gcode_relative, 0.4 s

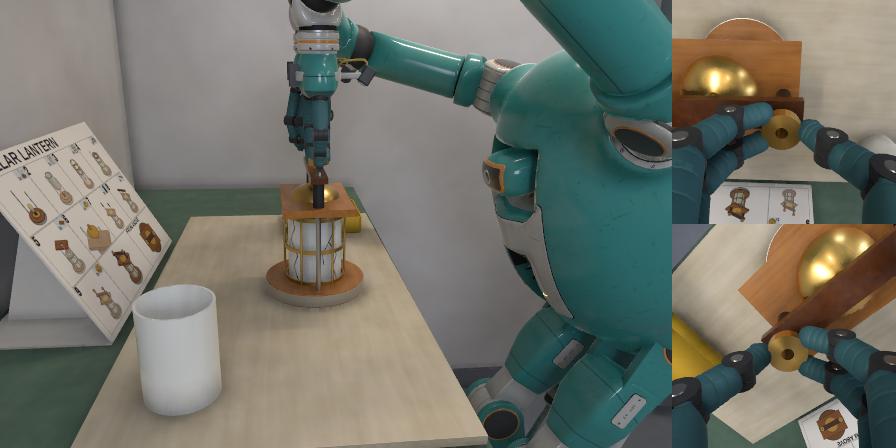R 485 -73 256, 0 -1 -100, 61 80 -1, 18, tips 0 -17 144, 12 18 146, -12 17 146. L 485 65 255, -1 0 -100, 2 100 0, 18, tips 0 18 144, 12 -16 146, -12 -17 146. Base. Camera 549 830 403, -11 -94 -31, -99 11 1

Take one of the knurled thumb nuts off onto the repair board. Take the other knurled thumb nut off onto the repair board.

T1 G91 G1 X3.4 Y-10.5 Z30.7 A-0.2 B-0.2 C-18.1 S3.4
T1 M100 (thumb) 0.0 -10.3 5.8
T1 M100 (index) 0.0 8.4 3.9
T1 M100 (middle) 0.0 8.8 4.0
T2 G91 G1 X-12.4 Y15.6 Z34.1 A-0.1 B0.0 C-16.3 S3.6
T2 M100 (thumb) 0.0 10.1 5.6
T2 M100 (index) 0.0 -8.1 4.0
T2 M100 (middle) 0.0 -8.7 4.5
